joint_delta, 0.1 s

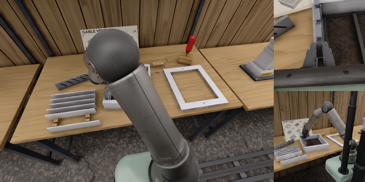R joints -42 31 -13 112 95 -22 -59, 600 224 130, 70 -11 -71, -18 -98 -2, 11. Torso joints 510. Base. Camera 7 137 696, 62 -10 -78, -17 -99 0

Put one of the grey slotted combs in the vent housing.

R492520491505451506561489 B500500500
